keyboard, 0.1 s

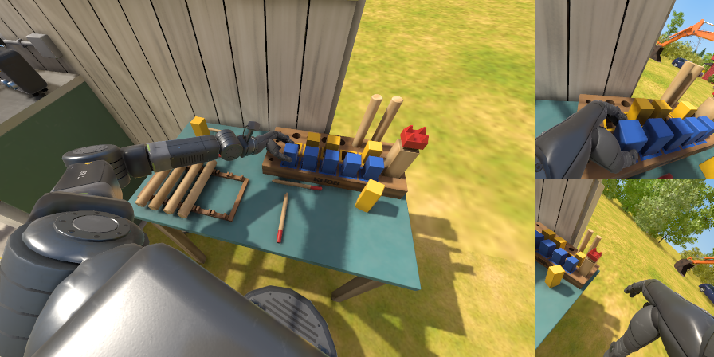R 486 270 95, 4 98 17, 27 -18 95, 96, tips 15 -12 123, 23 106 124, 6 106 125, -10 40 67, -21 39 60. L 59 509 487, 79 57 -21, -25 0 -97, 40, tips 16 -19 124, 24 -73 125, 6 -73 125, -10 -43 56, -22 -41 51. Base. Head 31 50. Camera 603, -3 80 60, 100 3 0

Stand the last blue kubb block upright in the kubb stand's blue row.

L> x15 thumb -1 11 3 index 0 -5 1 middle 0 -4 1
